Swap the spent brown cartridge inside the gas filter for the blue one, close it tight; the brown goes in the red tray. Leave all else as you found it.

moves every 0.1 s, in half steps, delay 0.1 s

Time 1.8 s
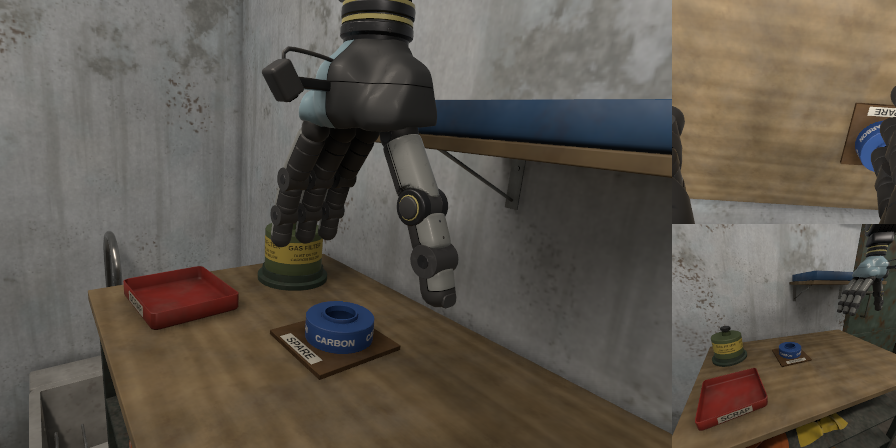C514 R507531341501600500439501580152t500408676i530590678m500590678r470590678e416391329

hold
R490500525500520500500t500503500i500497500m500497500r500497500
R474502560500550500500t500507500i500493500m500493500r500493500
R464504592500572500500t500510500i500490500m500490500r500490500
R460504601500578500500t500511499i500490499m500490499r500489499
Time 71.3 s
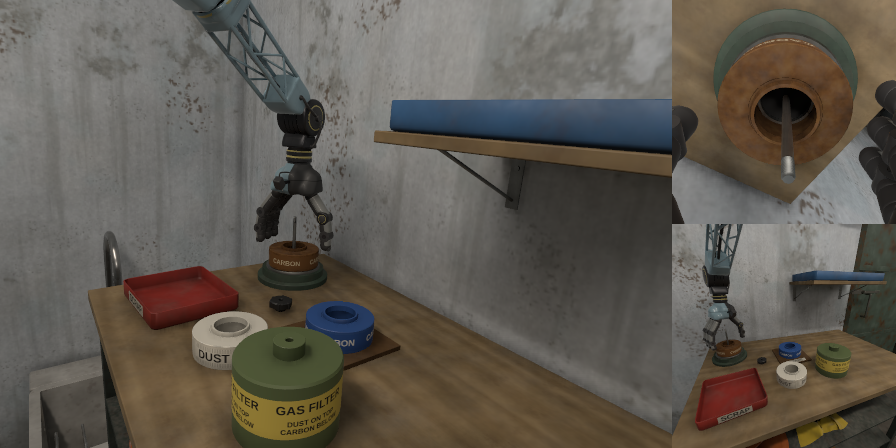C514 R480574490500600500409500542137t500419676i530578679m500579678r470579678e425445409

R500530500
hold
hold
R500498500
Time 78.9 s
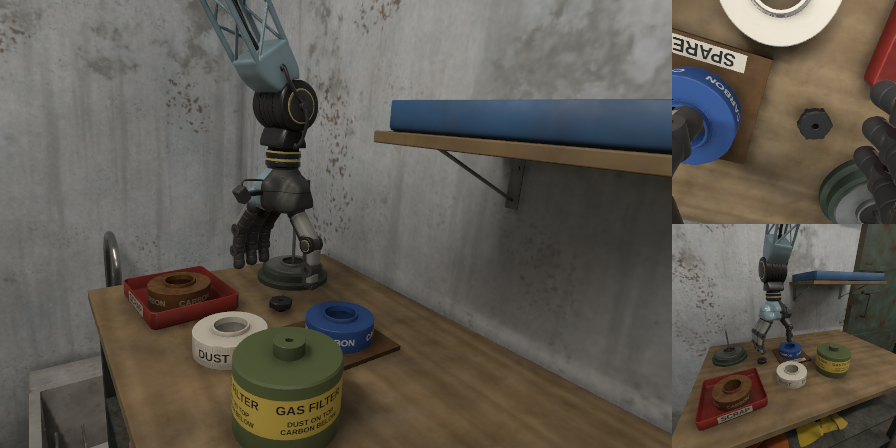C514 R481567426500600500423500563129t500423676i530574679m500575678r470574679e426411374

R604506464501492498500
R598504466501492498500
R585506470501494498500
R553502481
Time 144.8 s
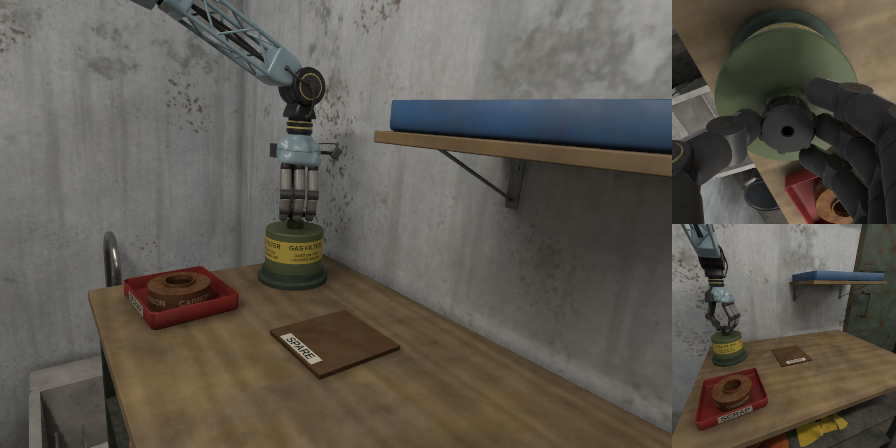C514 R479555491500600500503500400039t500471676i530524677m500533679r470525677e392442429

R502500501498564499500i500499500m500490498r500499500
R501500498500528500500
hold
hold
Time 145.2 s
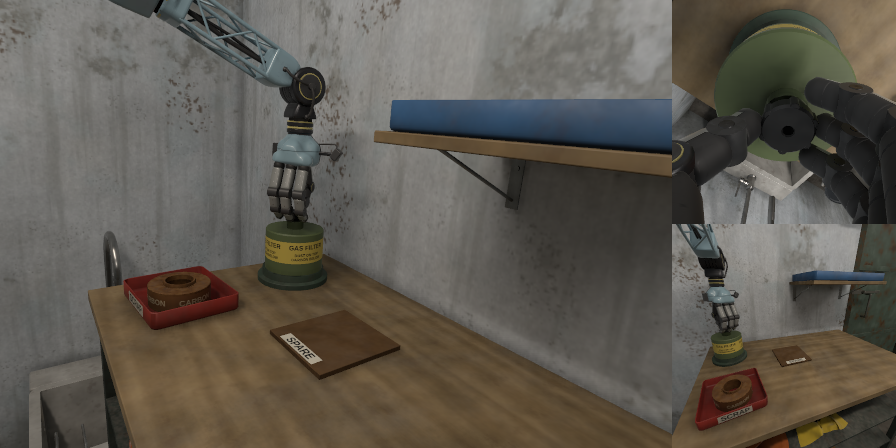C514 R480555491500600500467500406038t500471676i530523677m500533679r470524677e390444431

Rt500503499m500494499
R500502500500500500500t500501500m500499500
Rt500499500i500501500m500501500r500501500
Ri500502500r500502500
Rt500499500m500501500
R500500500500494500500t500498500i500502500m500501500r500502500
R500498497500464500500t500495500i500505500m500505500r500505500
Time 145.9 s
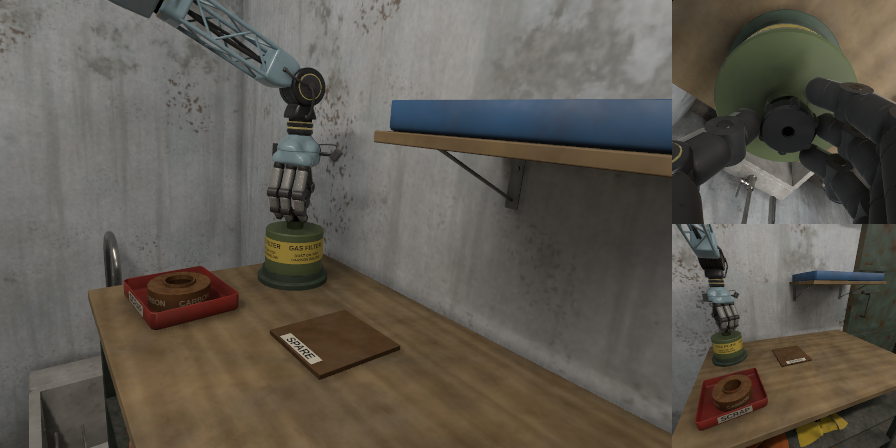C514 R480556491500600500467500406042t500470676i530525677m500535679r470526677e390444431

R498498496500428500500t500490500i500510501m500507499r500510501
R498498496502408501500t500490500i500513501m500508499r500512501
R500498497502404501500t500492500m500504499
R500498500502404501500m500501500e519486484
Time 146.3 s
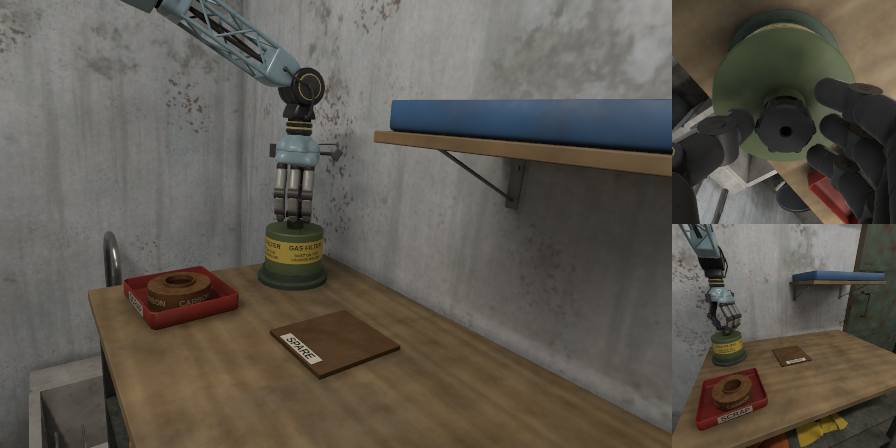C514 R479555490500600500515500401057t500461676i530535678m500542678r470535678e394440427

R498500499500402500500t500498500i500503500m500498500r500503500
R498500499500402500500m500497500
R498498499500402500500
R500498497502400501500
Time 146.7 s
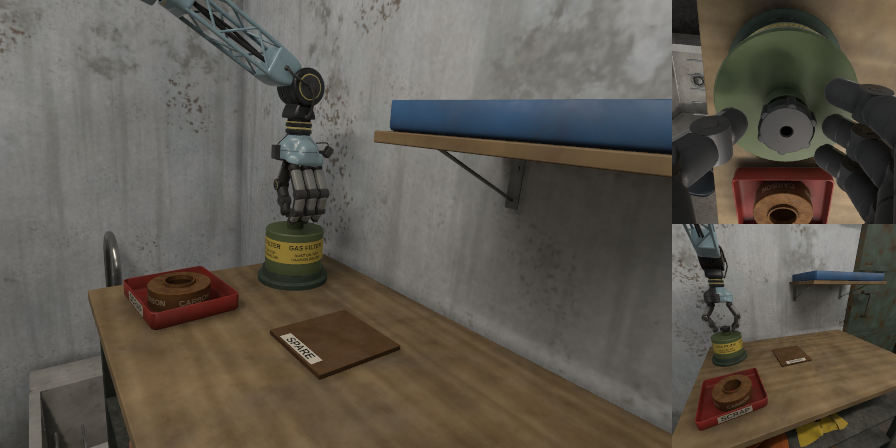C514 R479555490500600500573500432059t500459676i530539678m500540678r470539678e398438424

R498500499502400501500
R501500498502400501500
R501498498500400500500
R501500498500400500500
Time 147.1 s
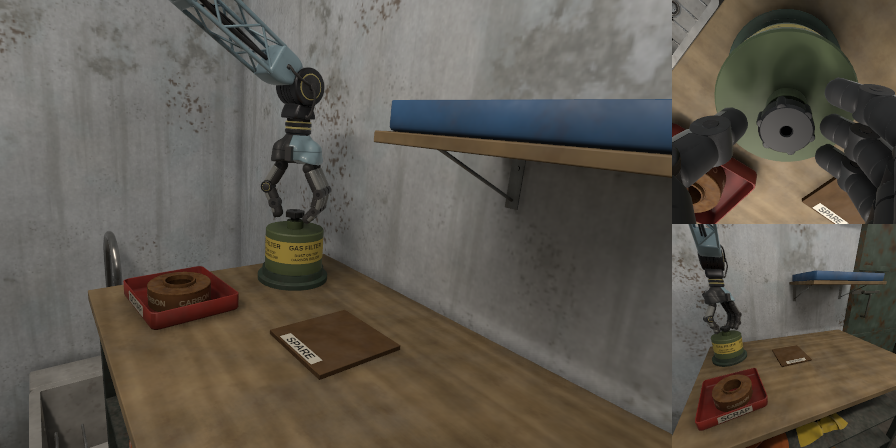C514 R479555490500600500599500486058t500459676i530539678m500540678r470539678e402436420

R500500497500402500500
R501500498500402503500
R501498498500400503500
R501498498502400501500
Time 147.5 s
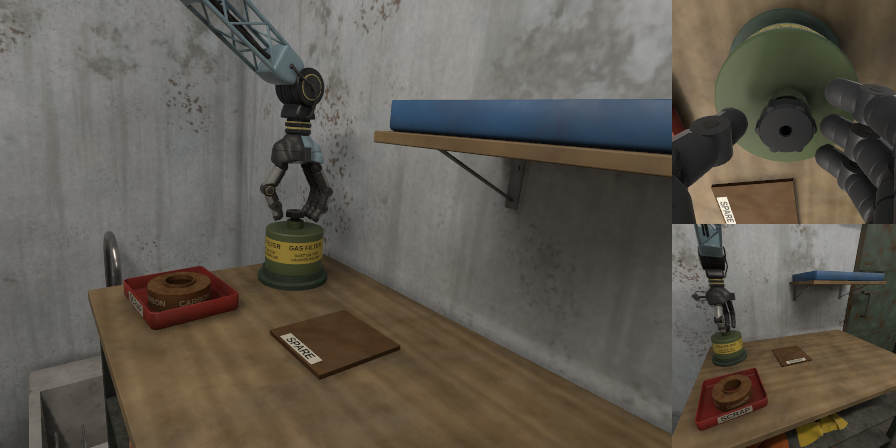C514 R479555490500600500580500560058t500459676i530539678m500540678r470540678e409434414

R501500498502400501500
R501500498500402500500e523500482
R501502498500402500500
R500500500500400500500
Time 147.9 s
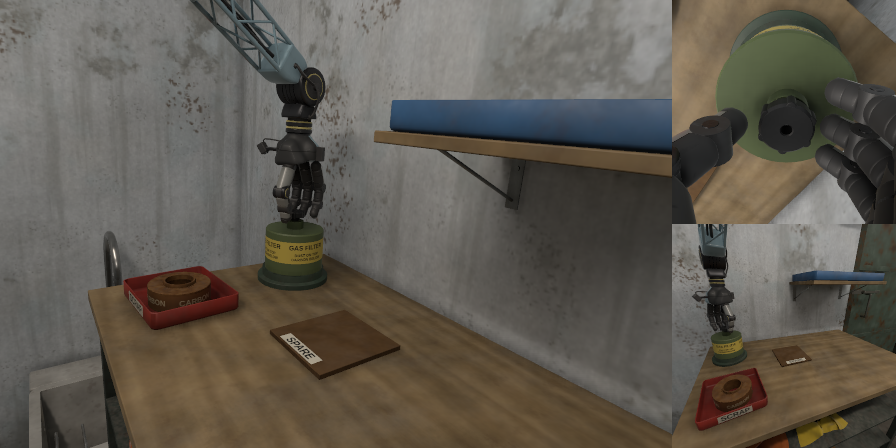C514 R479555489500600500523500597058t500459676i530539678m500540678r470540678e414433410

R501498498502400501500
R503500500500400503500
R502500501499402502500
R502500501500402500500
